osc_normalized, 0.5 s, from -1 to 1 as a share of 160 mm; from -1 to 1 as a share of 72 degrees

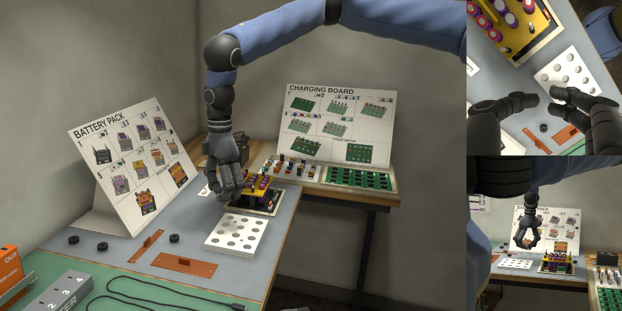R 732 -191 884, -5 5 -100, -74 67 7, 14, tips 0 -19 158, 15 17 160, -15 17 160. Base. Camera 459 615 1320, 27 -90 -35, -96 -30 1

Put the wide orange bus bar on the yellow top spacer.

[0.081, 0.548, -0.105, -0.021, -0.013, -0.309, 0.82, 0.000, 0.000, 0.000, 0.000, 0.000, 0.000, 0.000, 0.000, 0.000, 0.000, 0.000, 0.000]
